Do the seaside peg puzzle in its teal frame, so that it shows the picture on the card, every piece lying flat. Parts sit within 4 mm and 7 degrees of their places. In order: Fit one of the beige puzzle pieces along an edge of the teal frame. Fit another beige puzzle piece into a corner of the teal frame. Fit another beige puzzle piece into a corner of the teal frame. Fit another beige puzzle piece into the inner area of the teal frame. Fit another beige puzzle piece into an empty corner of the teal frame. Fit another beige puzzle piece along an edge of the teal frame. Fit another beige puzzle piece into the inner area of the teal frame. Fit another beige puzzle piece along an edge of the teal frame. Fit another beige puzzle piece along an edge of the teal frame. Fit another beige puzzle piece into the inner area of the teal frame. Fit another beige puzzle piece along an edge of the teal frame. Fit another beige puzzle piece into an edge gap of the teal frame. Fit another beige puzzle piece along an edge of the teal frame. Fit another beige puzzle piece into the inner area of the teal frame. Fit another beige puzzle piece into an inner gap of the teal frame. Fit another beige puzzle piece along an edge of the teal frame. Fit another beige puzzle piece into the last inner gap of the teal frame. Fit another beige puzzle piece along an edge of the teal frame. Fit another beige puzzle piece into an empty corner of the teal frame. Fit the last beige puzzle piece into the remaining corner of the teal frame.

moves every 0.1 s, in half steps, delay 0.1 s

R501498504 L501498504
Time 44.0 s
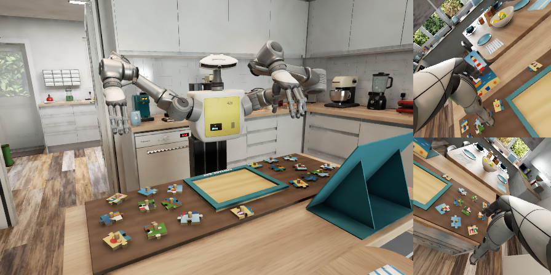C514 R421541468500600500537500407103t509490633i525612635m507613635r489613631e386481575 L565530463500600500463500593104t509510633i525388635m506387635r489387631e624507540

R501494504 L501494504
R502482502e499486494 L502484502e498486498
R500468502e499470494 L502470502e498472498
R499456504e499460494 L501456504e498460498
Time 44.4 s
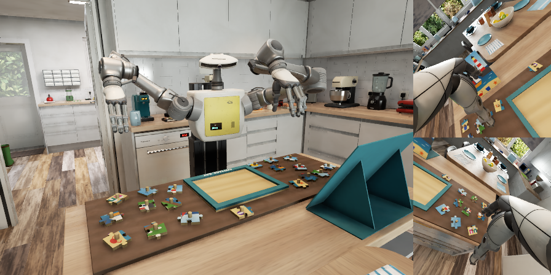C514 R421538468500600500537500407103t509490633i525612635m507613635r489613631e386478575 L565527463500600500463500593104t509510633i525388635m507387635r489387631e624504540

R501446504e499460496 L501446504e496456497
R502444502e499460494 L501444504e494454497
R502452502e499460494 L499454504e496458497
R502458502e499460494 L500458502e498460498
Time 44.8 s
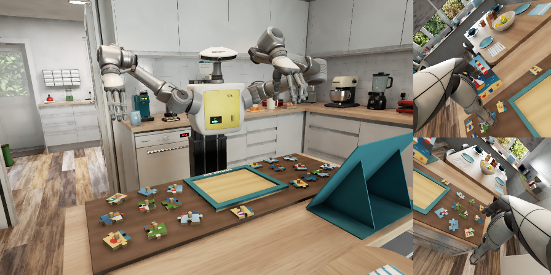C514 R421527468500600500537500407103t509490633i525612635m507613635r489613631e386469575 L565516463500600500463500593104t509510633i525388635m507387635r489387631e623495540

R501458504e499460494 L502458502e498460498
R501458504e499460496 L502458502e498460498
R501456504e499460494 L501456504e498460498
R501456504e499460494 L501456504e498460498
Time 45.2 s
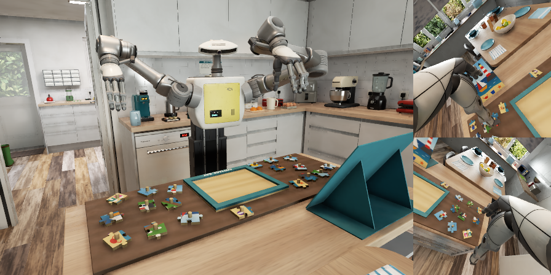C514 R421518468500600500537500407103t509490633i525612635m507613635r489613631e386460575 L565508463500600500463500593104t509510633i525388635m506387635r489387631e623486540

R502456502e499460494 L501456504e498460498
R502458502e499460494 L501458504e498460498
R502462502e499460494 L502462502e498462498
R501472504e499462494 L502474502e500470498
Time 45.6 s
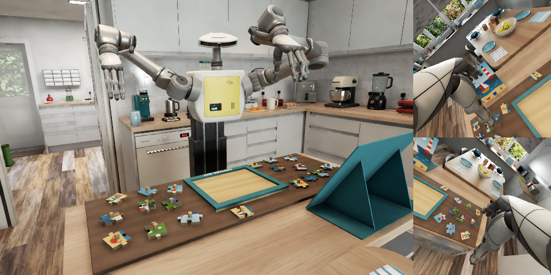C514 R421510468500600500537500407103t509490633i525612635m507613635r489613631e386451575 L565499463500600500463500593104t509510633i525388635m507387635r489387631e623477540

L501488504
hold
hold
hold
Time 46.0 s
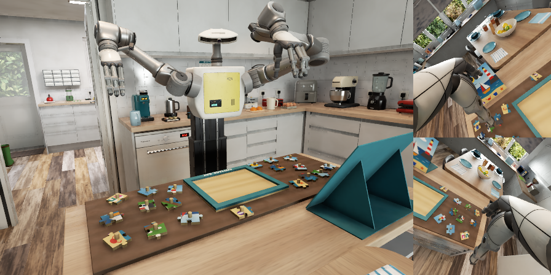C514 R421509468500600500537500407103t509490633i525612635m507613635r489613631e386448575 L565498463500600500463500593104t509510633i525388635m506387635r489387631e624475540

hold
hold
B501495501
B502485504
B503474507
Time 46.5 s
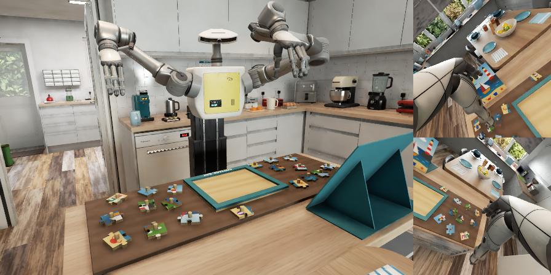C514 R421508467500600500537500407103t509490633i525612635m507613635r489613631e384448573 L565498463500600500463500593104t509510633i525388635m506387635r489387631e622475539

B505464509
B506455511
B507448513
B508444514
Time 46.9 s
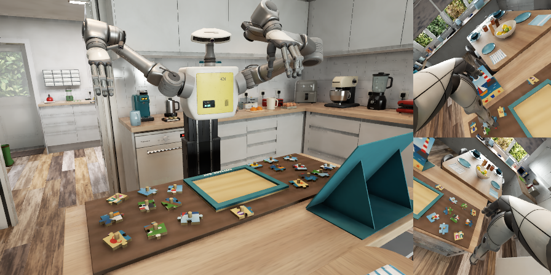C514 R409509454500600500540500408103t509490633i525612635m507613635r489613631e369448560 L553498455500600500460500592104t509510633i525388635m506387635r489387631e608475534

R499496504 B508442514
B508442515
B508445514
B508448513
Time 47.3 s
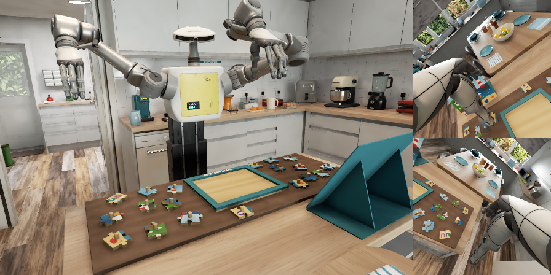C514 R396509440500600500543500410103t509490633i525612635m507613635r489613631e350448542 L539498446500600500457500590104t509510633i525388635m506387635r489387631e590475526

B506454512
B505461510
B504471507
B503481504
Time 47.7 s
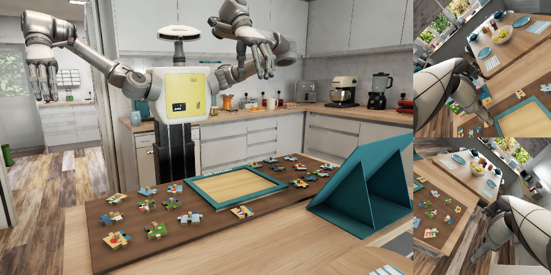C514 R385509427500600500546500411103t509490633i525612635m507613635r489613631e338448529 L529498437500600500454500589104t509510633i525388635m507387635r489387631e579475520

hold
hold
hold
hold
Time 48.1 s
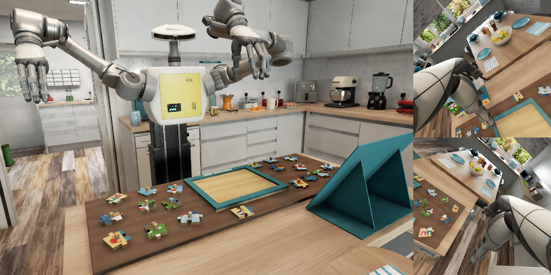C514 R384508425500600500547500412103t509490633i525612635m507613635r489613631e337448528 L528498436500600500453500588104t509510633i525388635m506387635r489387631e577475519

hold
hold
hold
hold
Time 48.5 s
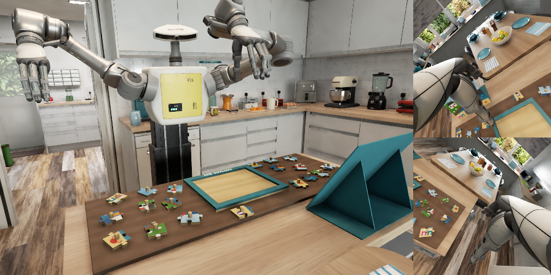C514 R383509425500600500547500412103t509490633i525612635m507613635r489613631e336448527 L527498436500600500453500588104t509510633i525388635m507387635r489387631e577475519

hold
hold
hold
Lm500501500
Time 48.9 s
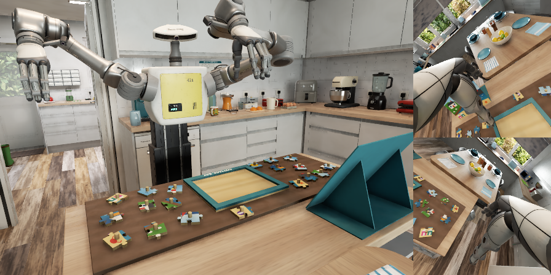C514 R384508425500600500547500412103t509490633i525612635m507613635r489613631e336448528 L528498436500600500453500588104t509510633i525388635m506387635r489387631e577475519

Li497500500m499516499r500509501
Li494500500m498543486r499540495
Li493500500m499559462r500566467
Li494500500m501547449r500557446
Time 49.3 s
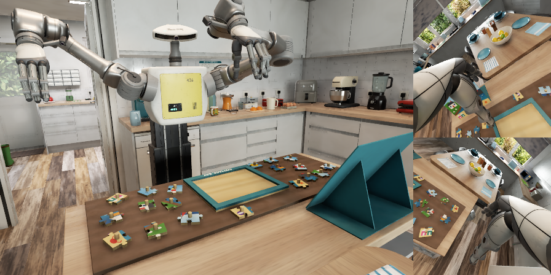C514 R384509425500600500547500412103t509490633i525612635m507613635r489613631e336448528 L527498436500600500453500588091t509510633i521388635m505418628r488413630e577475519

Lm502522460r502529451
Lm501505481r501506473
Lm501501494r501499490
Lr500499495
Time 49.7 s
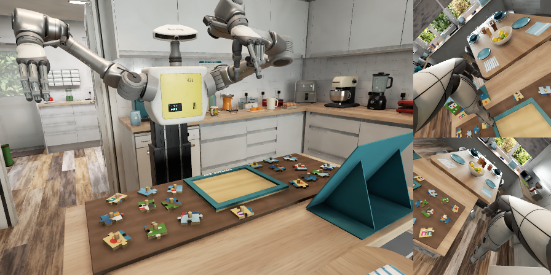C514 R384508425500600500547500412103t509490633i525612635m507613635r489613631e336448528 L527498436500600500453500588074t509510633i516388634m507453582r489457576e577475519

Rm500499500 Lm500500499r500499497
Ri498500500m499487501r500493501
Ri495500500m498454486r499465497
Ri493500499m499442464r500435471
